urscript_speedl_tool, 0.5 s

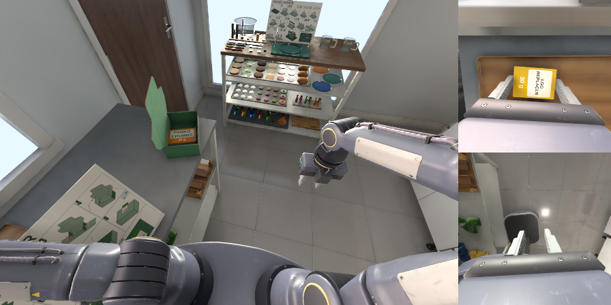R 256 522 286, 0 100 0, 99 0 -15, 40. L -827 668 -61, -29 95 10, 34 0 94, 87. Base. Head 8 52. Camera 705, 0 79 62, 100 0 0

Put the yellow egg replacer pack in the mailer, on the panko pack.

speedl(in_tool([0.001, 0.000, 0.000, 0.00, 0.00, 0.00]), a=5) # right
rq_move(162) # right
speedl(in_tool([-0.016, 0.173, -0.074, 0.02, 0.01, -0.05]), a=5) # left
rq_move(58) # left
set_base([0.000, 0.000, 0.000])
set_head([0.00, 0.00])
